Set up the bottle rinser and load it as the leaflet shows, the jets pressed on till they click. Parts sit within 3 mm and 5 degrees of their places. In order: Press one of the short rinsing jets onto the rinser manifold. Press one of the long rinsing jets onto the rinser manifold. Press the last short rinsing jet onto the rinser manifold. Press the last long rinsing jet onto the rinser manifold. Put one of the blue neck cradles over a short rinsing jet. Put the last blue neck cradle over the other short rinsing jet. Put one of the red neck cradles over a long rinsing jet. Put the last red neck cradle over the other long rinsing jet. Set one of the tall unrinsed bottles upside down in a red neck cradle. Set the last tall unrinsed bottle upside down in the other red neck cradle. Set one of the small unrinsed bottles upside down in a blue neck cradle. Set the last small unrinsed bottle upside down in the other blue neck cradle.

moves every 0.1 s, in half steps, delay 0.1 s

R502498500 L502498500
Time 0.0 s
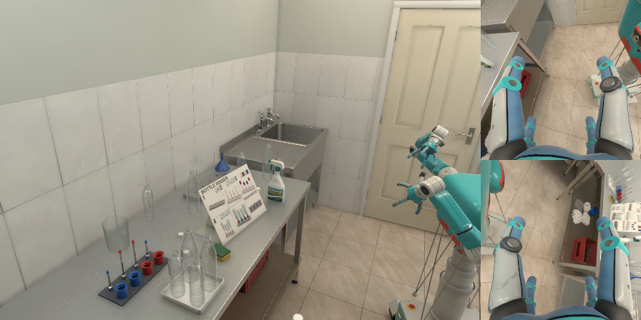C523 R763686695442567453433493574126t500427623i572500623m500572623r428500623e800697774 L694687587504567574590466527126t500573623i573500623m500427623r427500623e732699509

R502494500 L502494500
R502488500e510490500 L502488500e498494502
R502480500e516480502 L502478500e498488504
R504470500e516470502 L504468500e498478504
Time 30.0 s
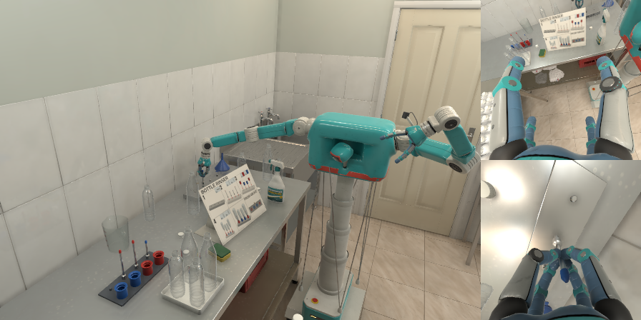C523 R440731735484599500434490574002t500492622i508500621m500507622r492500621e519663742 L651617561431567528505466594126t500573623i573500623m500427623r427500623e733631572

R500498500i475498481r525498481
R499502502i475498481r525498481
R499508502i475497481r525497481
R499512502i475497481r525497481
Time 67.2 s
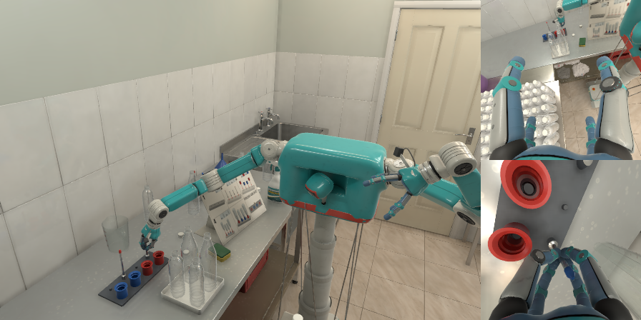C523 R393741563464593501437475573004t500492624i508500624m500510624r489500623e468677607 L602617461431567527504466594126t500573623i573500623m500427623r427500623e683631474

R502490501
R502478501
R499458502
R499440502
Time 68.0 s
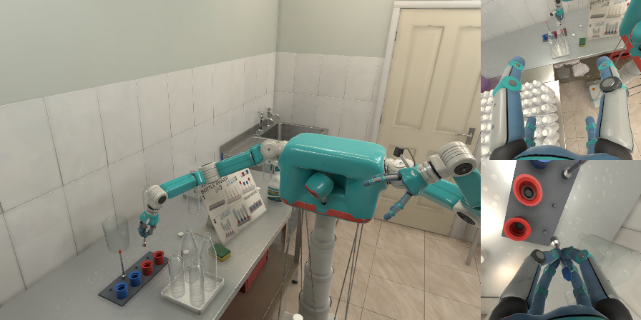C523 R394721563464593501437475573004t500492624i508500623m500510624r490500624e464671613 L602617461431567527504466594126t500573623i573500623m500427623r427500623e683631474

R500384500m499491496r508500496
R500384500m499492496
R501384503
R501384503
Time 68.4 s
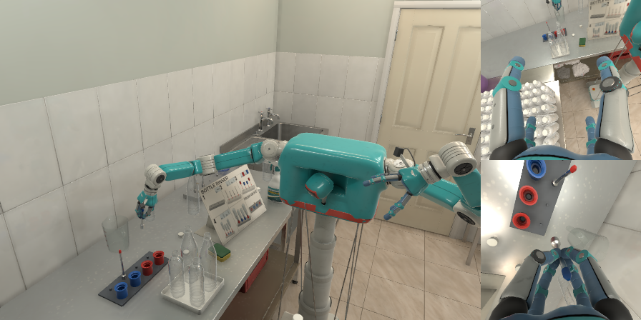C523 R394699563464593501437475573004t500492624i508500623m500510624r490500624e461661615 L602617461431567527504466594126t500573623i573500623m500427623r427500623e683631474

R499384502
R500386500
R502396501
R502412501m499491495
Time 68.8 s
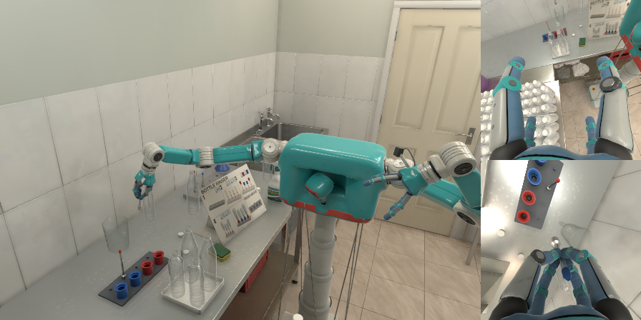C523 R394675563464593501437475574004t500492624i508500623m500510624r490500624e459650612 L602617461431567527504466594126t500573623i573500623m500427623r427500623e683631474

R501440503m499491495
R501472503m499492496
Rm499492496r509500495
Rm499492496
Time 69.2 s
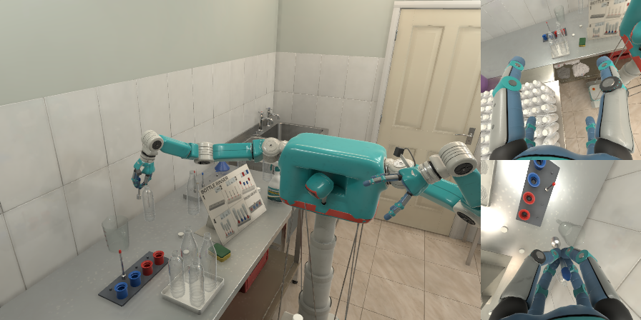C523 R394662563464593501437475574004t500492624i508500623m500509624r490500624e458644609 L602617461431567527504466594126t500573623i573500623m500427623r427500623e683631474

Rm499492496
Rm499492496
Rm499491496
Rm498491496 B496500500
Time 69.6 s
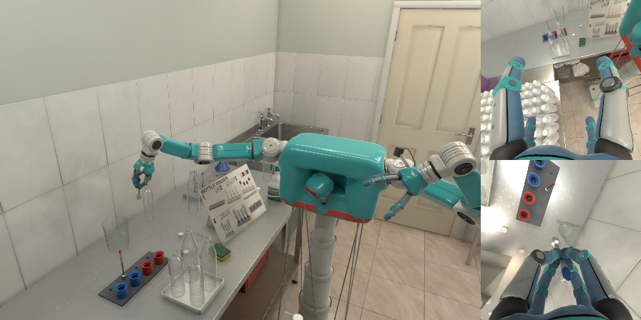C523 R394662563464593501437475574004t500492624i508500623m500509624r490500623e458644609 L602617461431567527504466594126t500573623i573500623m500427623r427500623e683631474

Rt500506497i494500496m498491495 B489500500
Rm498491495r509500495 B481500500
Rm498491495 B472500500
Rm498491495 B465500500
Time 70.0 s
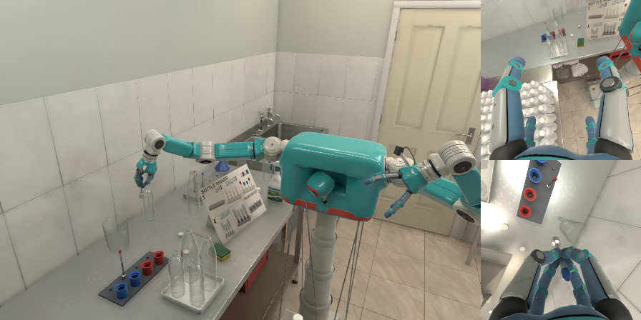C523 R396663567464593501437475574003t500492624i508500623m500509624r490500623e460644614 L603617464431567527504465594126t500573623i573500623m500427623r427500623e685631478

Rm498491495 B458500500
Rm498491496 B451500500
Rm498491496 B444500499
Rt499507497m498490496r510500495 B439500499
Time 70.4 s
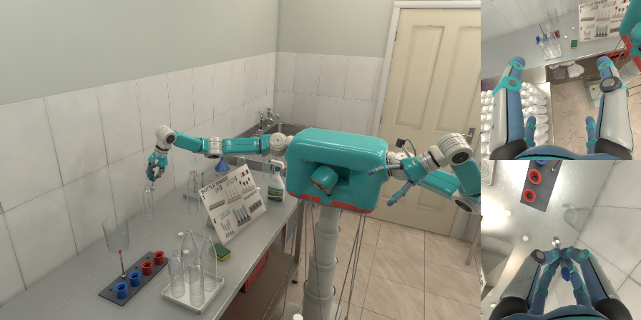C523 R404663582464593501437475574003t500492624i508500623m500509624r490500623e468644629 L611617480431567527504465594126t500573623i573500623m500427623r427500623e693631493

Ri493500497m498490495 B436500499
Rm498490495 B433500499
Rm498490494r511500494 B429500499
Rt499507496m498490494 B427500499
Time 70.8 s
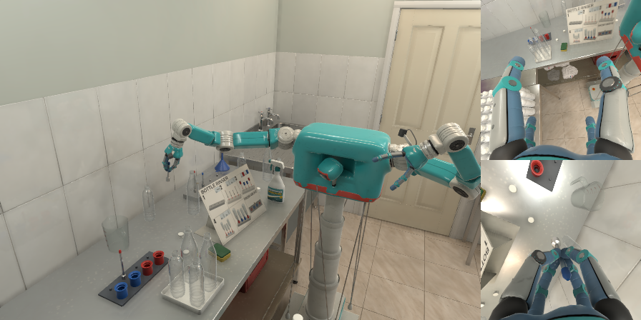C523 R418663610464593501437475574003t500493624i508500623m500509624r490500623e480644654 L625617508431567527504465594126t500573623i573500623m500427623r427500623e705631517

Rm498490495r510500495 B427500499
Rm498490495 B428500499
Rm498490495 B430500499
Rm498490494 B432500499
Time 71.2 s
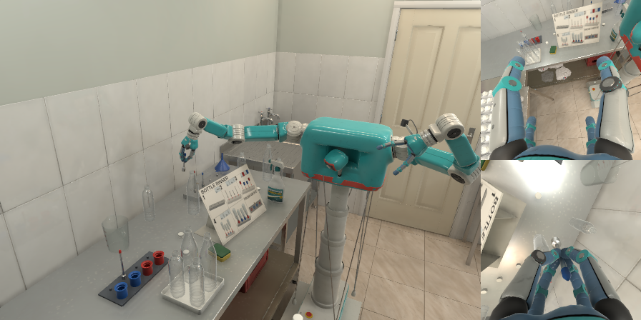C523 R430662636464593501437475574003t500493624i508500623m500510624r490500623e495644681 L638617533431567527504466594126t500573623i573500623m500427623r427500623e719631545

Rt499507496m498490494 B436500499
Rt499507496m498490495 B440500499
Rt499507496m498490495 B445500499
Rt499507496m498490495 B451500499
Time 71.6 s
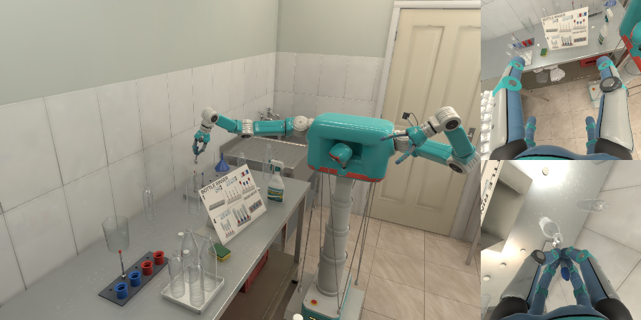C523 R444662663464593501437475574003t500493624i508500623m500510623r490500623e507644706 L652617561431567527504466594126t500573623i573500623m500427623r427500623e732631570

Rm498490495 B458500499
Rm498490495 B466500499
Ri494500497m498490495 B473500499
Rm498490495 B481500499
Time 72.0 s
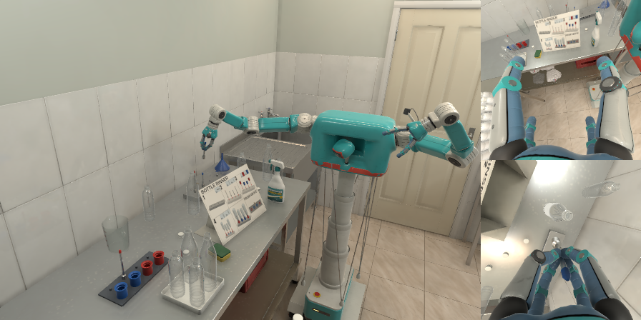C523 R452662678464593501437475574003t500493624i508500623m500510624r490500623e515644723 L659617576431567527504466594126t500573623i573500623m500427623r427500623e740631586

Rm498490495 B489500500
Rm498490495r510500494
Rm498490495
Rm498490495
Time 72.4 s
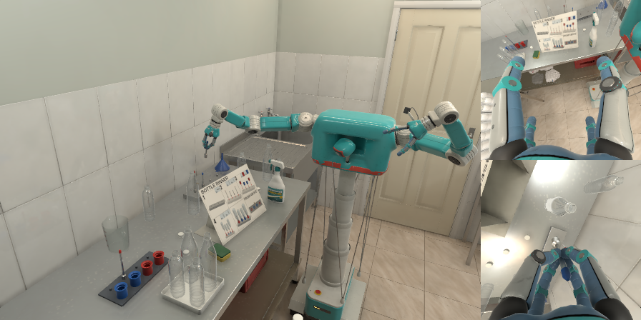C523 R454662682464593501437475574003t500493624i508500623m500510624r490500623e518644728 L661617579431567527504466594126t500573623i573500623m500427623r427500623e742631591

Rt499507497m498490495
Rt499507497m498490495
Rt499507496m498490495
Rt499507496m498490495
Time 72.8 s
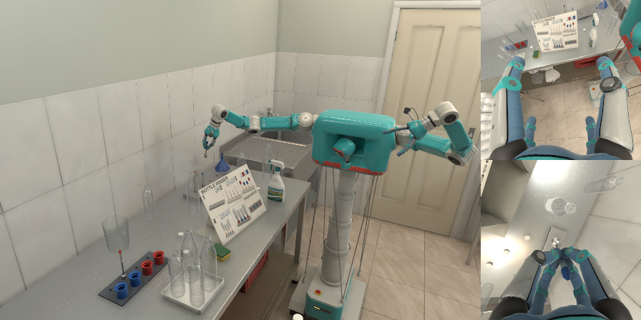C523 R454662682464593501438475574003t500493624i508500623m500510624r490500623e518644728 L661617579431567528504466594126t500573623i573500623m500427623r427500623e742631591

Rt499507496m498490495r510500495
Rt499507496m498490495
Rt499507496m498490495
R500502509t499512493i487500492m497483490r517500489
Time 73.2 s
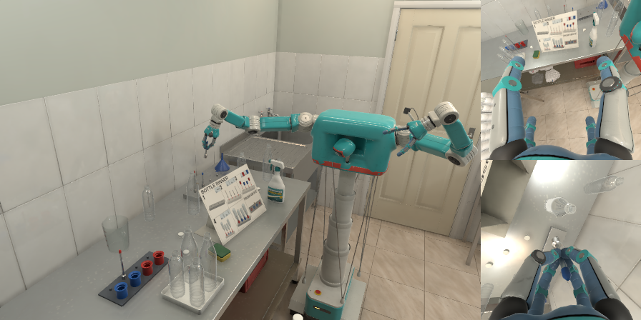C523 R453663682464593501437475574003t500493624i508500623m500510624r490500623e518644728 L661617579431567528504466594126t500573623i573500623m500427623r427500623e742631591

R500512526501500498500t499518488i477500483m497474482r526500482
R499528548499500497500t499522484i472500477m497469475r531500475
R498542569499500497500t499522484i473500478m497469475
R496552583500500496500t499521485i473500479m497469476
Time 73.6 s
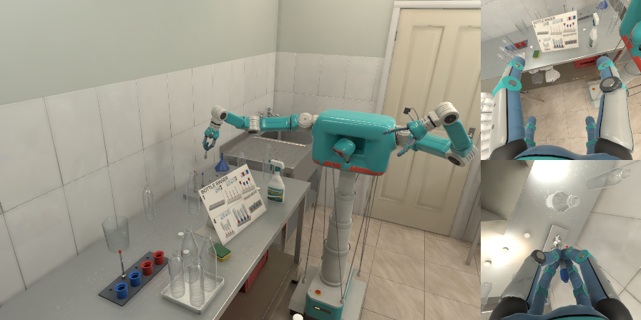C523 R453667688465594501437476574001t500494623i506500622m500509623r491500623e518646733 L661617578431567528504465594126t500573623i573500623m500427623r427500623e742631591

R497556588500500496500t499521485m497469476
R497556588500500496500t499521485m497469476
R499558589500500496500t499516489i480500486m497475482r525500482
R499560589500500496500t499515490i482500488m497476484r523500484
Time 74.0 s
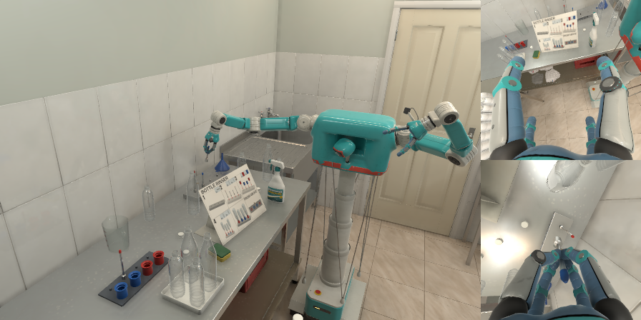C523 R453680706468595501436478574001t500494623i506500622m500509623r491500623e521650749 L661617579431567528504465594126t500573623i573500623m500427623r427500623e742631591

R499562589t499515490m497476484
R497562588502500496500t499515490m497476484
R498562586502500496500t499515490m497476484
R498564584t499515490m496476484r524500484
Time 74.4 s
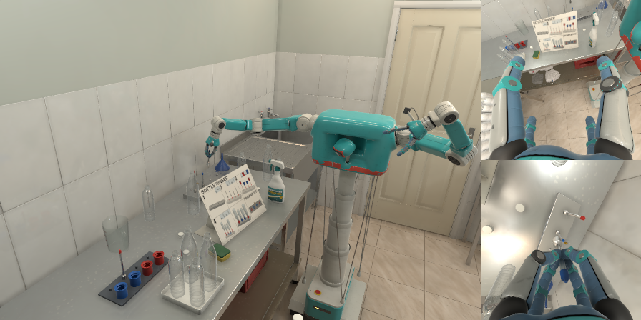C523 R452693725471596501435479573002t500494623i506500622m500509623r491500623e526655762 L661617579431567528504466594126t500573623i573500623m500427623r427500623e742631591

R498566584500500496500t499515490m496476484
R497566582t499515490m496476484
R498568580502502496500t499515490m496476484
R500570576t499515490m496476484r524500483
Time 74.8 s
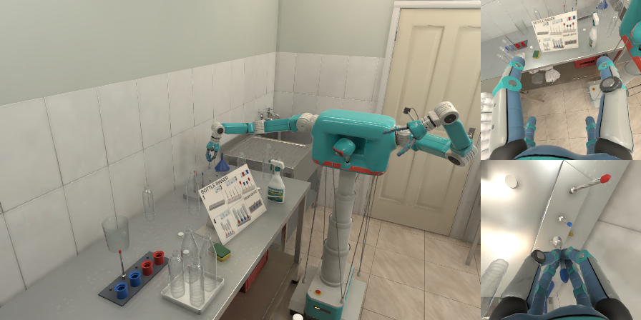C523 R452706740473596501434481573002t500494623i506500622m500509623r491500623e531661770 L661617579431567528504466594126t500573623i573500623m500427623r427500623e742631591

R498570569499500497500t499515490m496476483
R498566556499500497500t499515490m496476483
R500554535501500498500t499515490m496476483
R499534517t499515490i482500488m496476483
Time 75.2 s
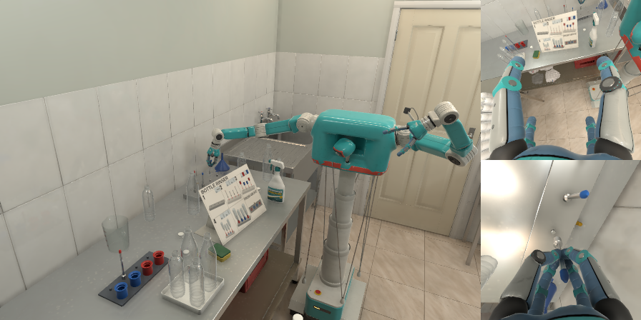C523 R451722756476597501435483574002t500494623i506500622m500509623r491500623e534667772 L661617579431567528504466594126t500573623i573500623m500427623r427500623e742631591

R499514506t499515491m496476484
R501500503500500500500t499515491m496476484
R502496501t499515490m496476483
Rt499516490m496476484
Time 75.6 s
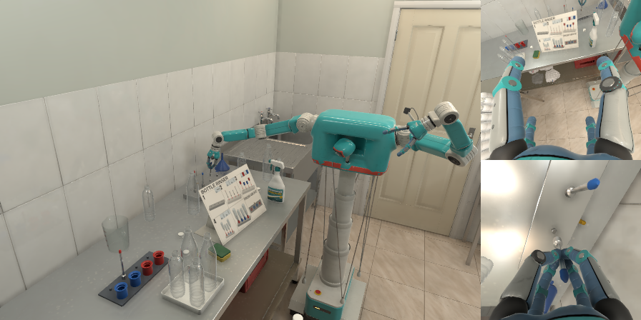C523 R451726757476597502434482573002t500494623i506500622m500509623r491500623e535669771 L661617579431567528504466594126t500573623i573500623m500427623r427500623e742631591

R499500497501500498500t499516490i482500489m496476484
R496508489501500492500t498516490m496476483r525500482
R494512484503500488500t498516490m496476483
R494514484503500488500t498516490m496476483
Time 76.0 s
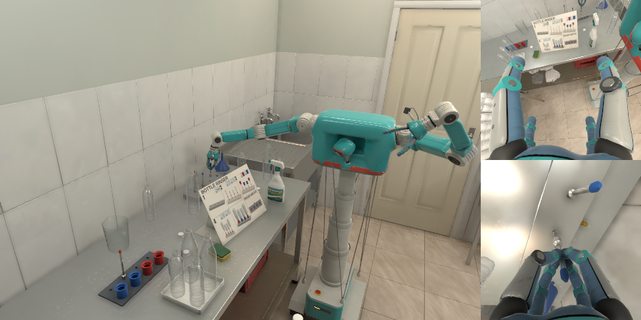C523 R451727756480598502434484573002t500494623i507500623m500509623r491500623e533668769 L661617579431567527504466594126t500573623i573500623m500427623r427500623e742631591

R496512489502500490500t498516490m496476483
R500504496t498516490m496476483
Rt498516490i482501488m496476483
Rt498515490i482501488m496476483
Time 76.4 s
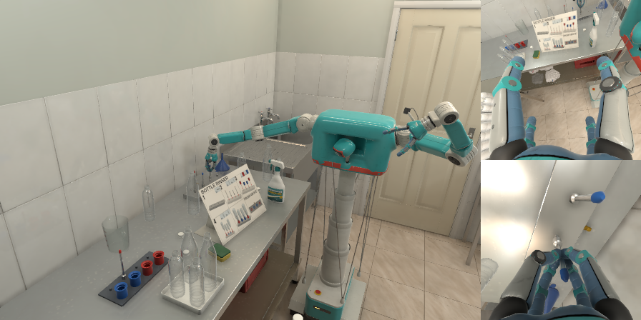C523 R450729754485599504433487573002t500494623i507500623m500509623r491500623e529668761 L661617579431567528504466594126t500573623i573500623m500427623r427500623e742631591

Rt498515490i482501488m496476483
R500500500t498516490i482501488m496476483r525501482
R500506500t498515490i482501488m496476483r525501482
R500510500t498515490i482501488m496475483r525501482
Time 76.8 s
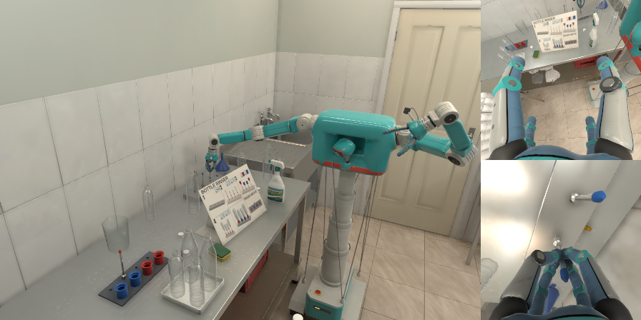C523 R450730754485599504433487573002t500494623i506500623m500509623r491500623e529668761 L661617579431567528504466594126t500573623i573500623m500427623r427500623e742631591

R499512502t498515490m496475483r525501482
R499512502t498515490m496475483r525501482
R500514500t498515490i483501489m496475483r525501482
R502512501t498515490i483501489m496475483r525501482
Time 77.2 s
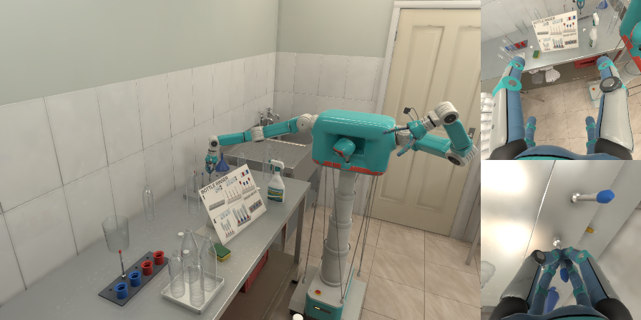C523 R449733754485599504433487573002t500494623i507500623m500509623r491500623e529669759 L661617579431567528504466594126t500573623i573500623m500427623r427500623e742631591

R502506501t498515490i483501489m496475483r525501482
Rt498515490i483501489m496475483r525501482
Rt498515490i483501489m495475483r525501482
Rt498515490i483501489m495475483r525501482
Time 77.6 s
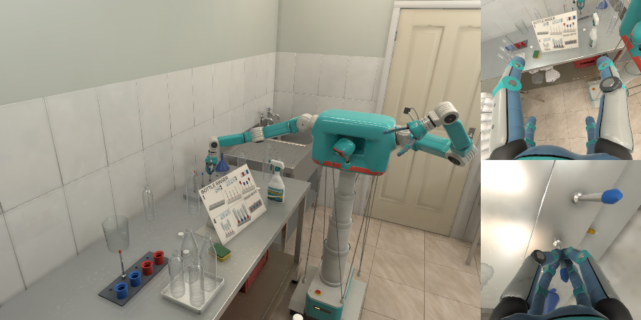C523 R450734754485599504433487573002t500494623i507500623m500509623r491500623e529670758 L661617579431567528504466594126t500573623i573500623m500427623r427500623e742631591

Rt498515491i483501489m495475483r525501482
Rt498517489i480501486m496473480r528501479
Rt498522485i474501480m496467473r533501472
Rt498523484i473501479m496467472r533501471
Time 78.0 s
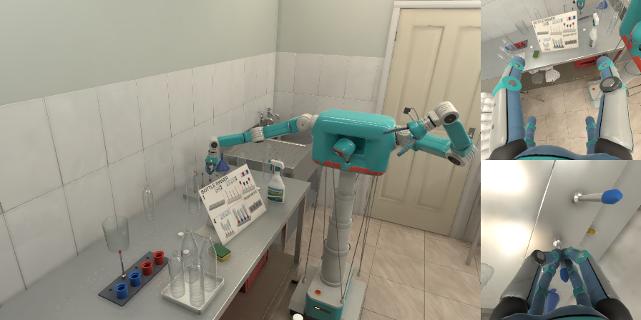C523 R450734754485599504433487573002t500494623i506500623m500509623r491500623e529670758 L661617579431567528504466594126t500573623i573500623m500427623r427500623e742631591

R502504501t498522483i473501478m496466471r533501470
R502512501t498522483i473501478m496466471r533501470
R502518501t498523482i472501477m496465469r535501468
R504522502t498525479i468501472m497462463r537501463
